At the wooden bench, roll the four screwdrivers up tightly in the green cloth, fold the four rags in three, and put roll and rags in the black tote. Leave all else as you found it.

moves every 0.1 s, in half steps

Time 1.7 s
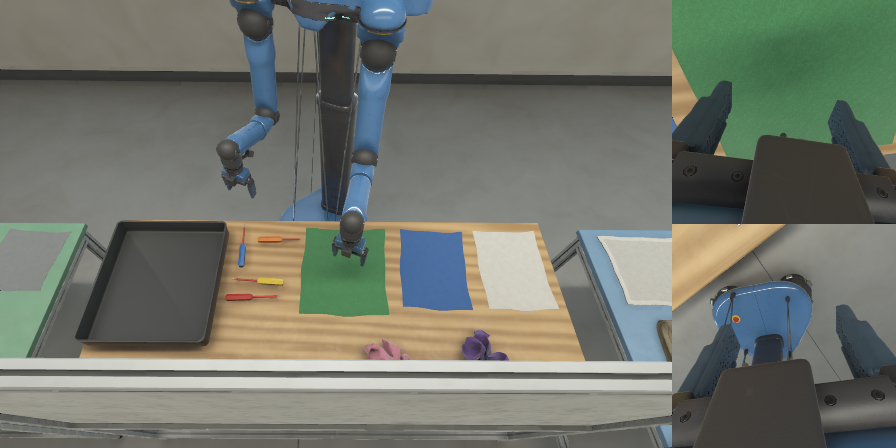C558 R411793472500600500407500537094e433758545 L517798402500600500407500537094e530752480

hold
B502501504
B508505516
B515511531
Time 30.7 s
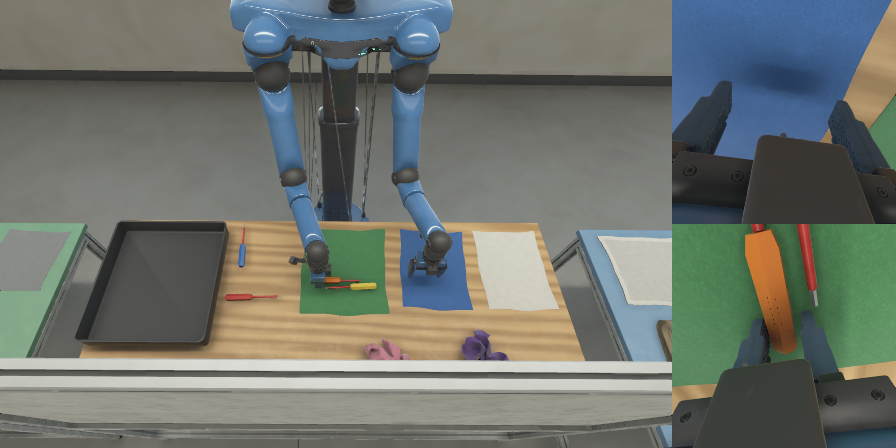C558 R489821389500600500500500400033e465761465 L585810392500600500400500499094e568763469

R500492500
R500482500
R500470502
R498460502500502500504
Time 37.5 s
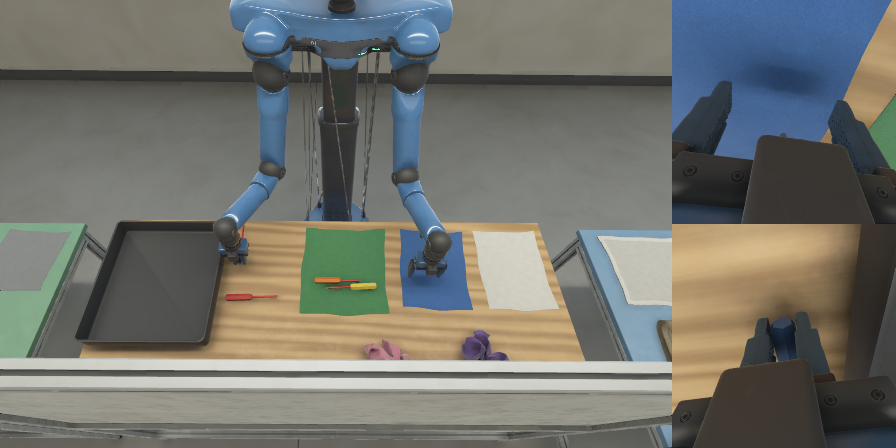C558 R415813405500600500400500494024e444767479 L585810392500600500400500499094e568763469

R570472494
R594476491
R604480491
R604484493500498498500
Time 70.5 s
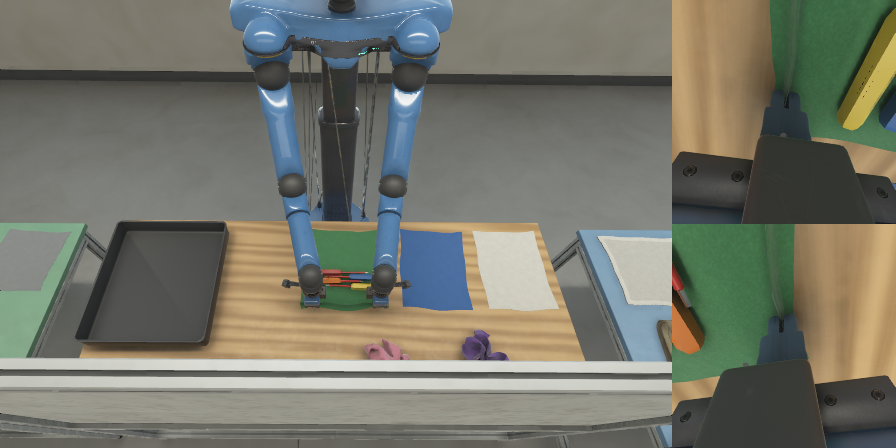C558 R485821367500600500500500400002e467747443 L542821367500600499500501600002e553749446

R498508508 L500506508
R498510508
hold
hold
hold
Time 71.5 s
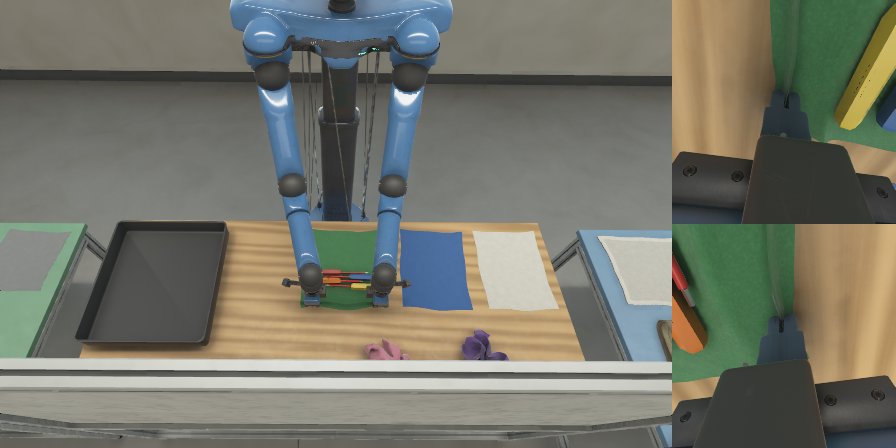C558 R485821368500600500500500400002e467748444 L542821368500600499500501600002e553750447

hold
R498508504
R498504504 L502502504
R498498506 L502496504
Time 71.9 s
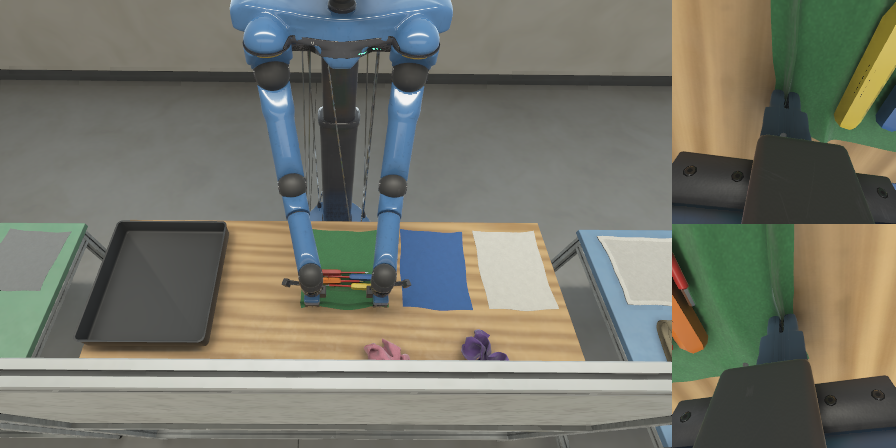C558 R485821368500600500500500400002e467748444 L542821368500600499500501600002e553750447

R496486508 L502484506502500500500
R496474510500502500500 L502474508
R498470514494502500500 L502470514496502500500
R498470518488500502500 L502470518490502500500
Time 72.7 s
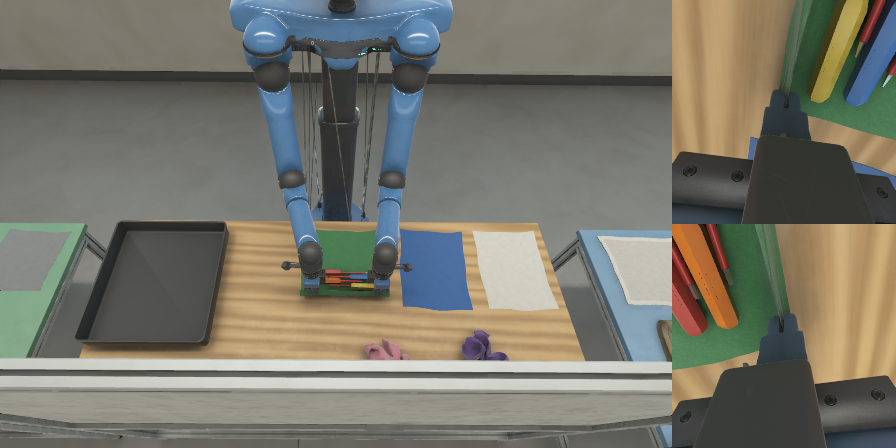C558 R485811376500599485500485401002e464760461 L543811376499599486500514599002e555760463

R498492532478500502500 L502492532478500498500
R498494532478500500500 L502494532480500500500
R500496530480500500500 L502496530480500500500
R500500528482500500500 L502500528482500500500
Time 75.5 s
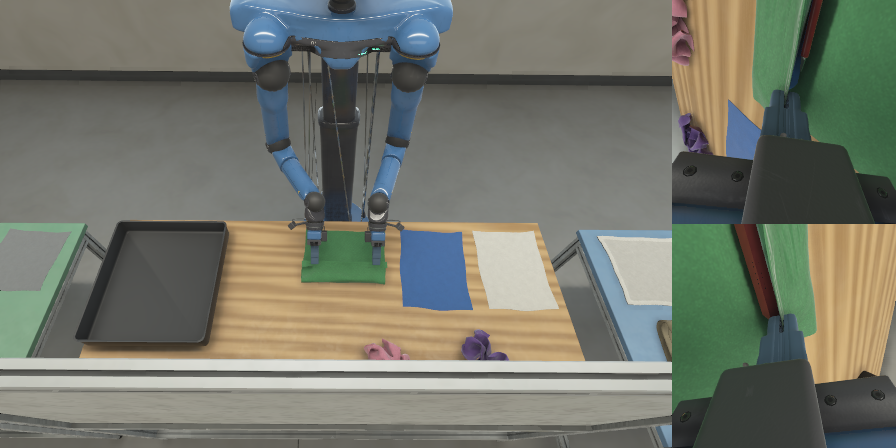C558 R485814404500571430500430429002e446769515 L543813404500572430501570572002e566768521

hold
hold
hold
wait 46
R500500502 L500500502
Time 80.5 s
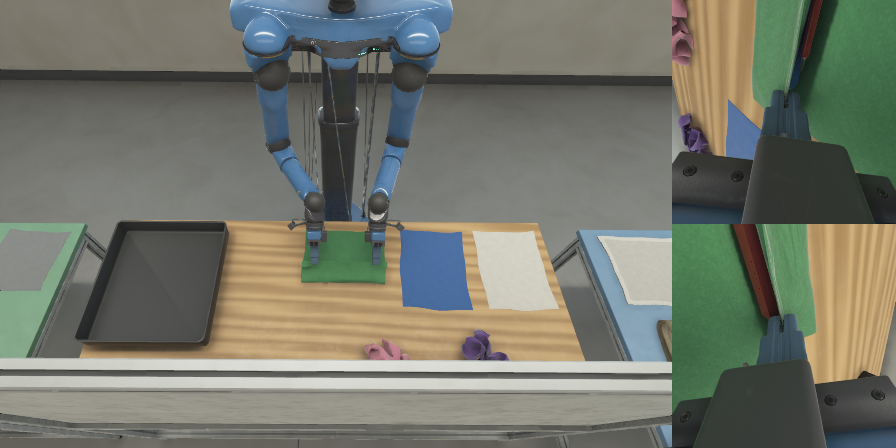C558 R485814404500571430500430429002e446769515 L543813404500572430501570572002e566768521

R500500504 L500500504
R498502506 L502502506498500500500
R498502508 L502502508
R500502508 L502502510
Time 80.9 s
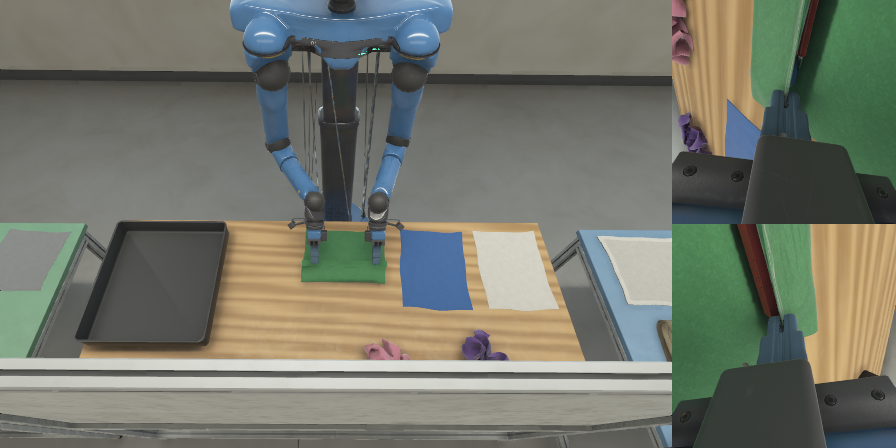C558 R485814405500571430500430429002e445769516 L543814405500571430501570571002e567768522

R500502508 L500502510500498500500
R498504510 L500504510
R498504510 L500504508498500500500
R500502506 L502502506498500500500
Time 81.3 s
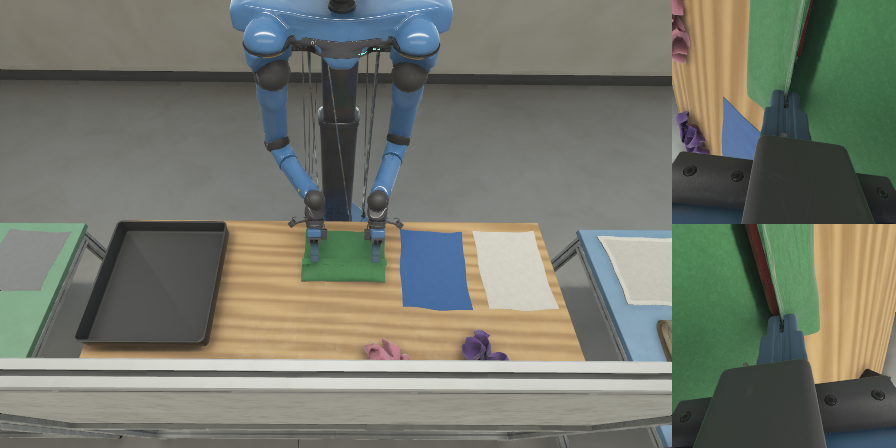C558 R485815407500571430500430429002e444768517 L543814407500571429500571571002e568767524

R500500504500500500512 L502502504500500500512
L502500502
hold
hold
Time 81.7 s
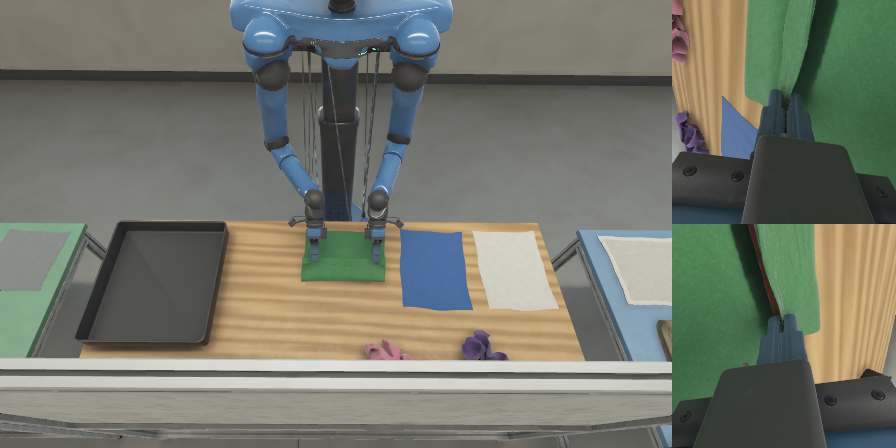C558 R485815407500571430500430429002e444768517 L543815408500571429500571571013e568767525

hold
hold
hold
hold
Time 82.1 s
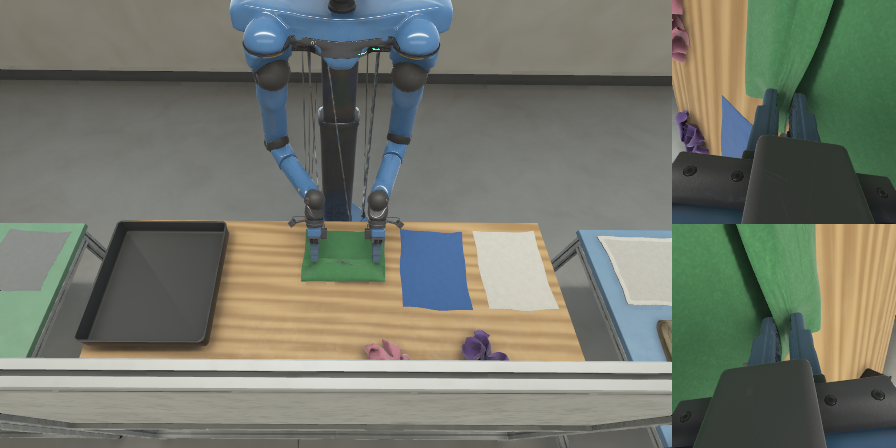C558 R485815407500571430500430429014e444768517 L543815407500571429500571571014e568767525

hold
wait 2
R500500502 L500500502
R500500504 L500500504
R500500508 L500500508
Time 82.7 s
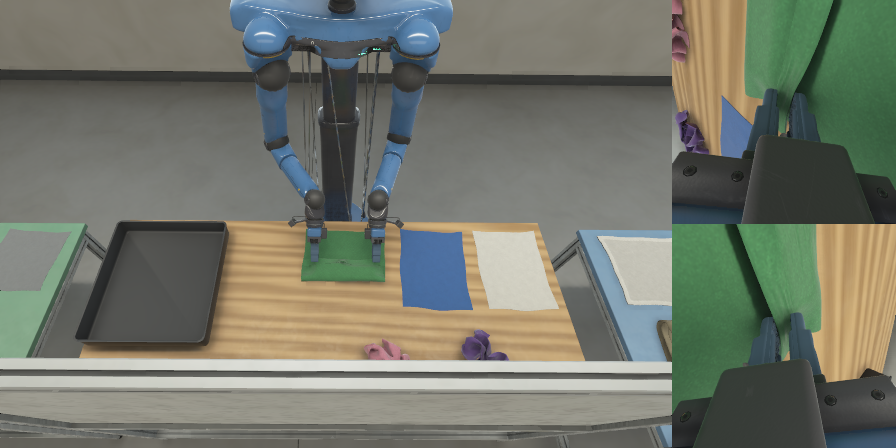C558 R485815408500571430500430429014e444768518 L543815408500571429500571571014e568767525

R500500512 L500500514
R500502516 L500502518
R500502518500500500504 L500502518500500500504
R500502520 L500500518
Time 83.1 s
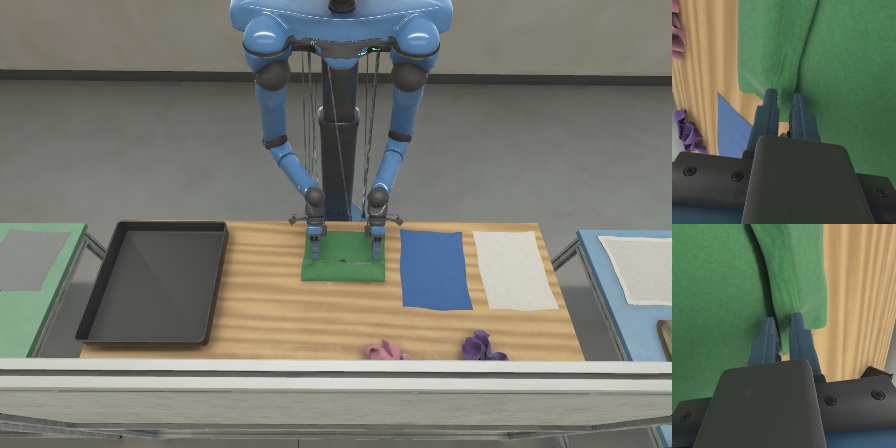C558 R485815411500571430500430429014e442768519 L543815411500571429500571571014e569766528

R500500520500500500511 L500500520500500500511
R500496520 L500496520
R500492518 L500492516
R500494510 L500494510
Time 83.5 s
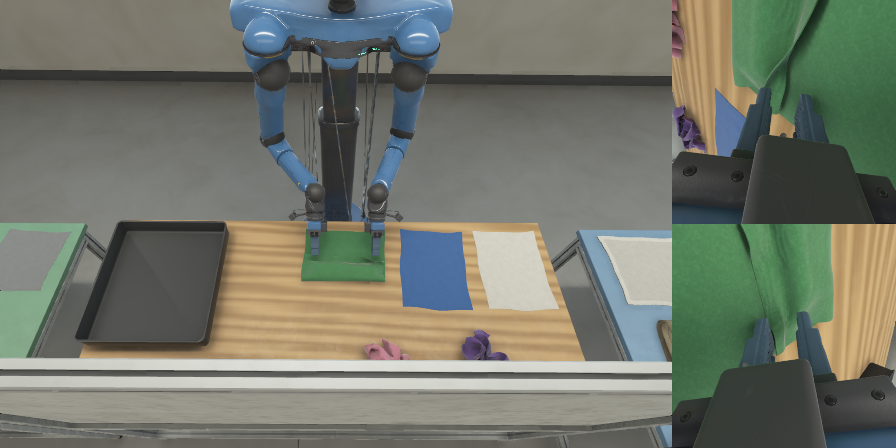C558 R485814415500571429500429429025e439767522 L543814415500571429500571571025e571765531

hold
hold
hold
hold
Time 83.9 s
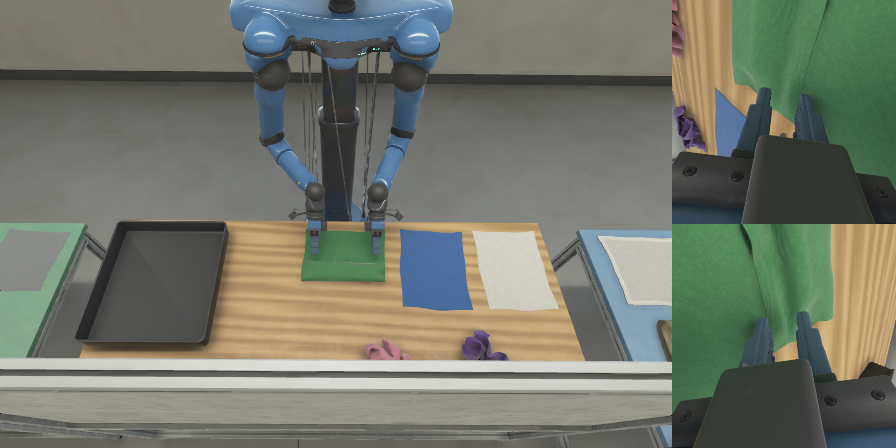C558 R485814415500571430500430429025e439767522 L543814416500571429500571571025e572765531

hold
R502498500502504498500 L498498500502496502500
R502494500504508494503 L498494498504492506503
R504488496508512490500 L496488494508486512500
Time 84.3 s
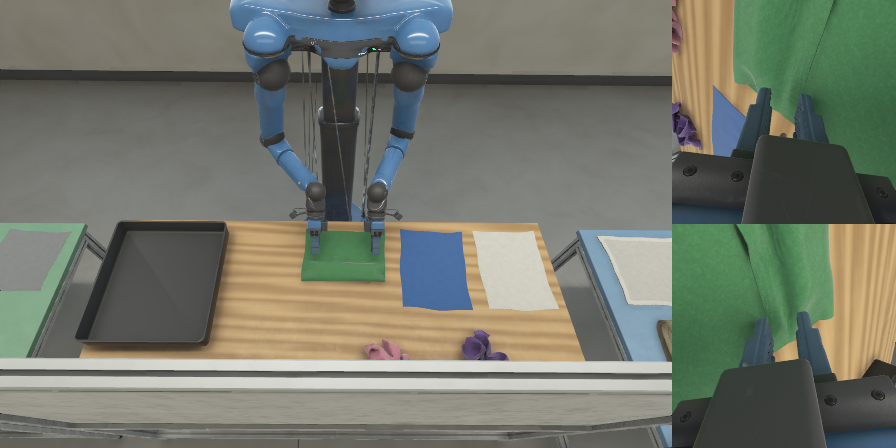C558 R485813416499573431495431428025e439767521 L543813415501572431495569572025e572765531

R504482494512518486506 L496484492512480516505
R504480494514522482500 L496480490514478516500
R504482494514522482503 L496482490516478516503
R506486492514522482500 L494484490514478518500
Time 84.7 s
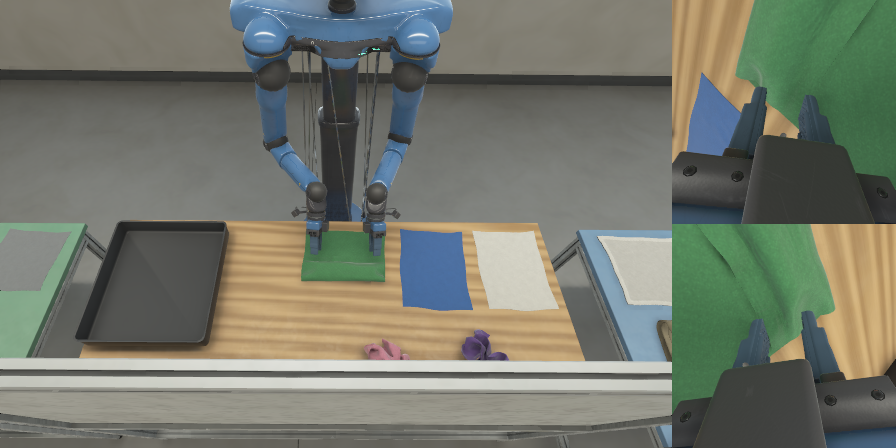C558 R486809414499579439474441423034e443768517 L542809413502579439474559576033e569767525

R506488492514522482500 L494488490514478518500
R506492494514522484500 L494492490514478516500
R506496492514524486504 L494496488514478514504
R506498492514526488500 L492498488514476512500
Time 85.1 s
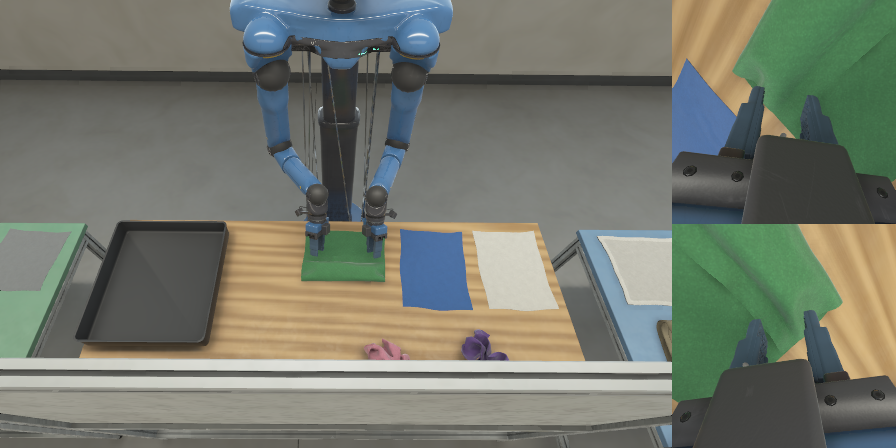C558 R487808412498586448454453424038e447769512 L540808411502585448454547576037e566769517

R506498492514526490500 L492500488514472510500
R508500490514528492500 L492500488514472508500
R508500490514528492503 L492500488514474508503
R510500490514526492500 L492498486514474508500
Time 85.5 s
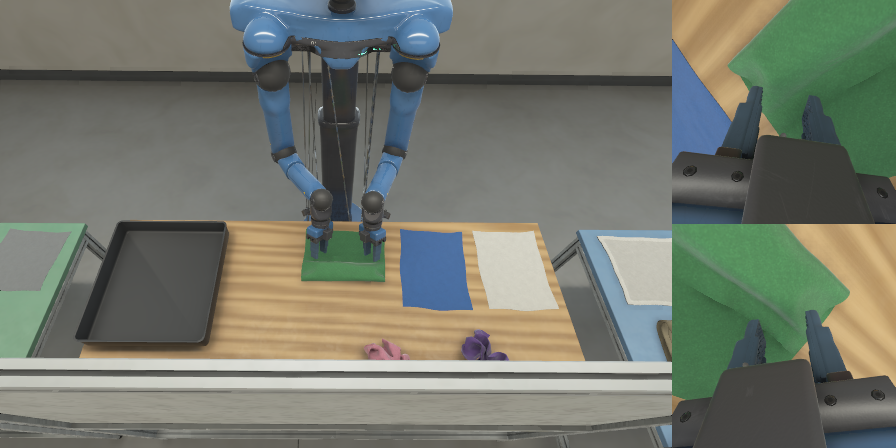C558 R489808410495591458436465432041e452770503 L538808408505591458436535568040e563770508

R510500490512526492500 L490498486514472508500
R510498490512528490500 L490498486512472508500
R510498490514528490503 L490500486512474510503
R508500488514526492500 L490500486514474510500
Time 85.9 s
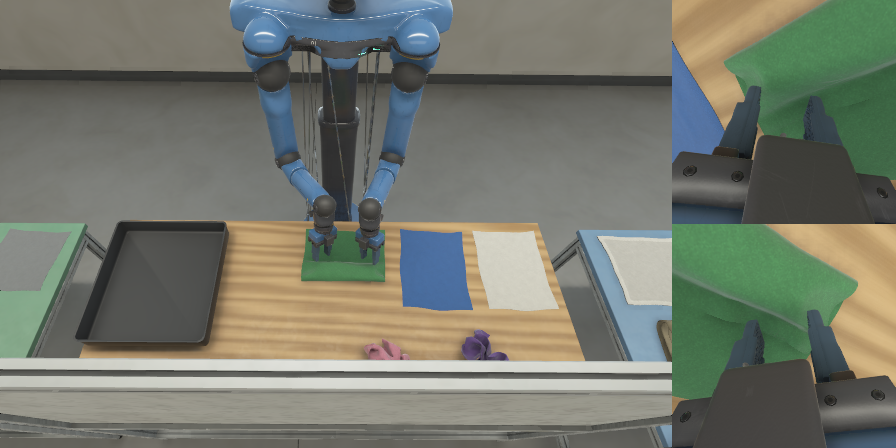C558 R491808408493595469421476444044e457770495 L536808405507595469421524556043e559770498

R510500488514526492500 L490500486514472508500
R510500488512528492500 L490500486514472508500
R510500488512528492503 L490500488514474508504
R508498490514526490500 L490498488512474508500
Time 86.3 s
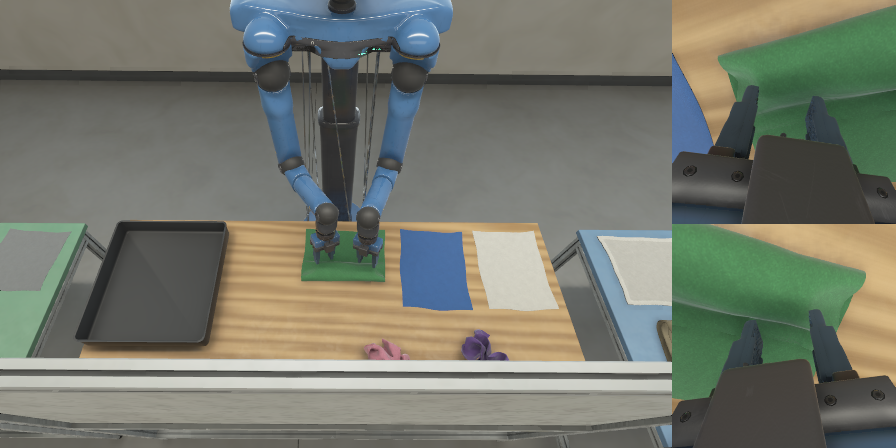C558 R493808405494598480409486460047e461768487 L534808402506598480410514540047e556769489

R508498490514526490500 L490498488512472508500
R510500490512526492500 L490500488514472510500
R510500490512528492503 L492500488514474510503
R508498490512528492500 L492500490512474508500
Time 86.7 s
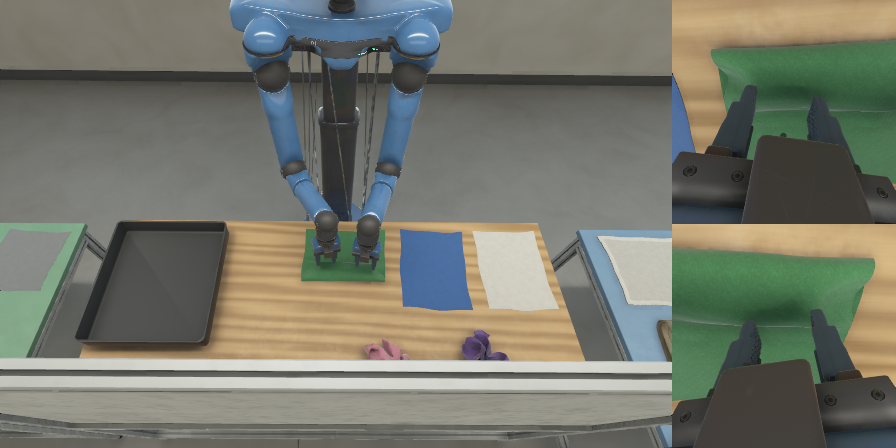C558 R495808403497600491402496479050e463767480 L532808399502600491402504522050e554767480

R506502492512526492500 L492502490512474506500
R506514492512524494500 L494512492510474504500
R506522494510524498500 L494522494510476502500
R504520496506518500500 L496520494506482502500
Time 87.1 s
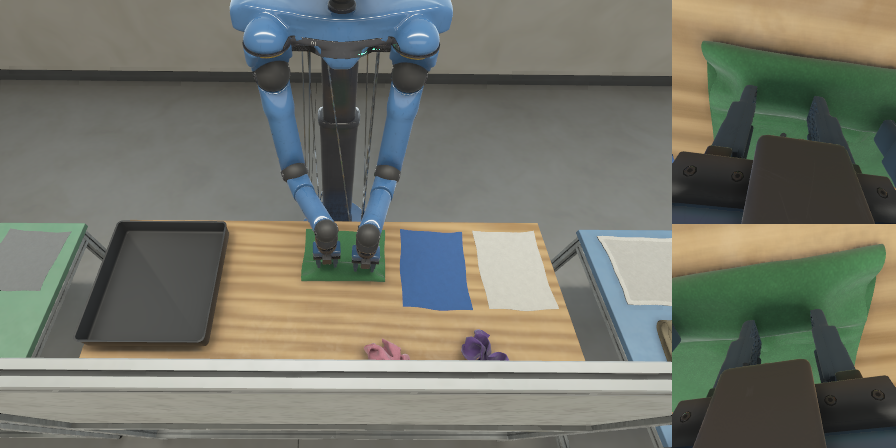C558 R497811402500600499400500497050e465765475 L531811398501600499400501503050e552765474

R504514498504510500500 L498514496504490500500
R502506498 L498506500502496500500
hold
hold
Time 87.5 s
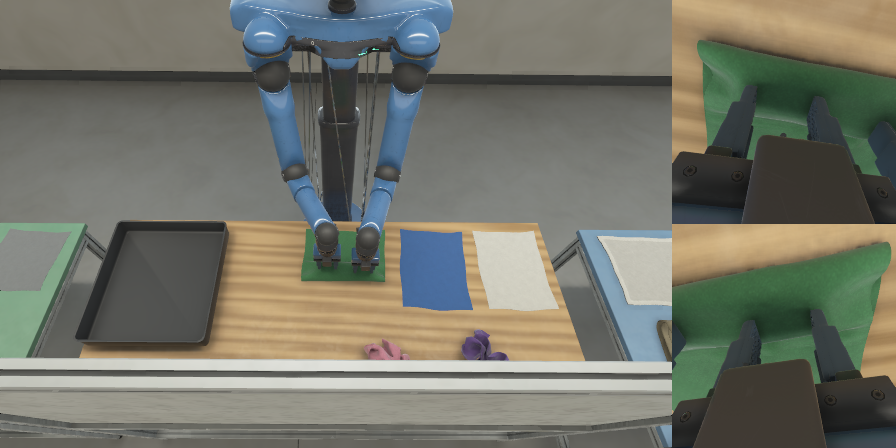C558 R497813401500600501400500500050e465764473 L530813397500600501400500500050e552765473

hold
hold
R500502500 L500500500
R500504500 L500502500
R500504502
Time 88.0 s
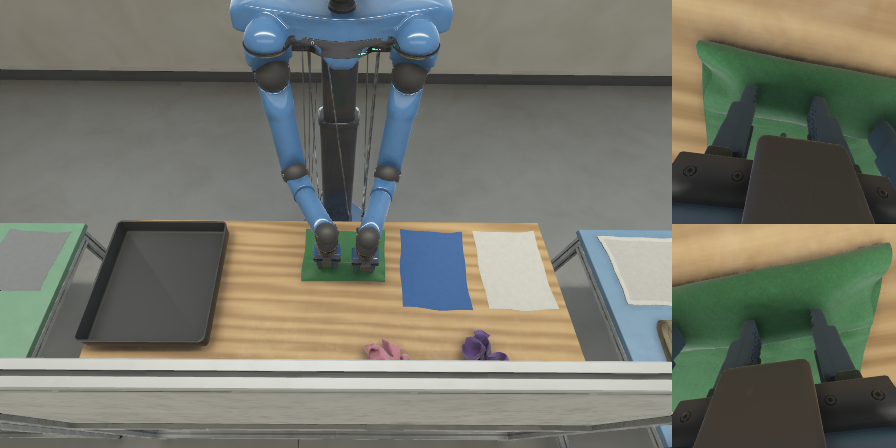C558 R497813401500600500400500500050e465764473 L530813397500600500400500500050e552765473

R500504502
hold
L500500500
R500500500 L500502500
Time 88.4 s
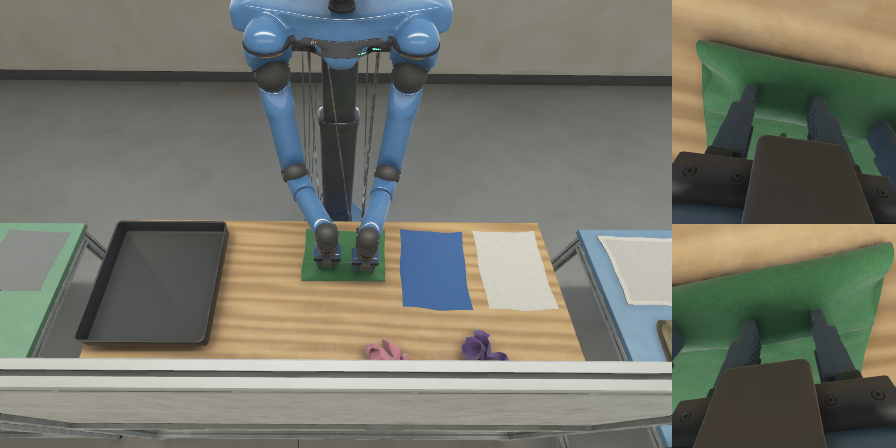C558 R497814401500600500400500500050e465765474 L530813397500600500400500500050e552765473

R500502500
hold
hold
hold
R500502500 L502502500
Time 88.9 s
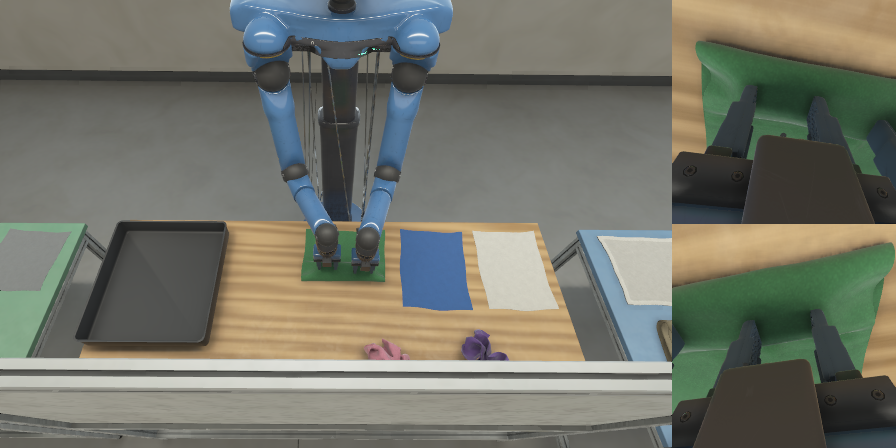C558 R497814401500600500400500500050e465765474 L530813397500600500400500500050e552765473

R500506500498502500500 L502508500
R500508500
R500508500
L500500500
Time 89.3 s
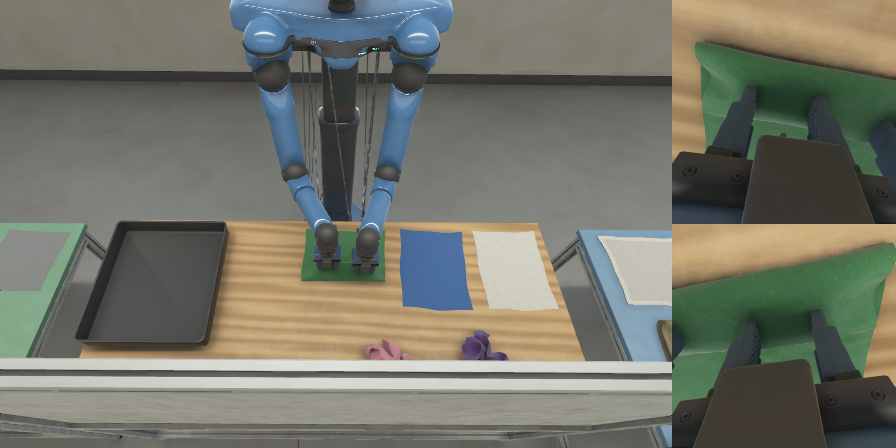C558 R497815401500600499400500501050e465765474 L530814397500600500400500500050e552765473

L500502500
R500506500
L500502498
L500502498
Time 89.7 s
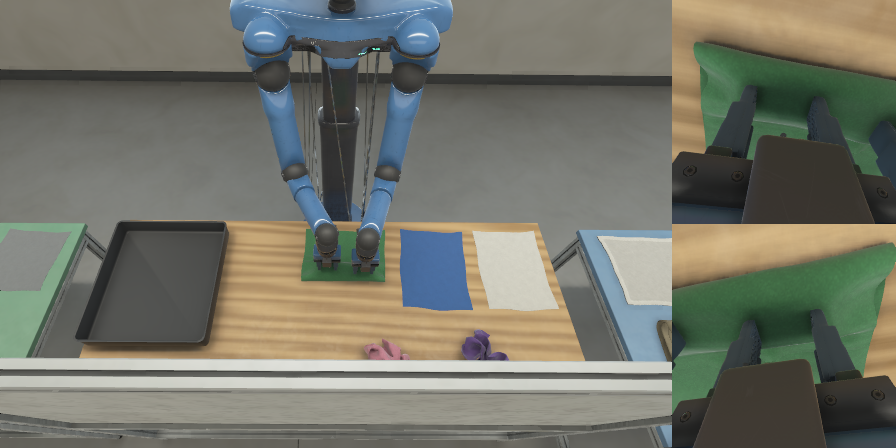C558 R497815401500600500400500501050e465765474 L530815397500600500400500500050e552765473

hold
hold
R500504498 L500502498
R500506494 L500502494
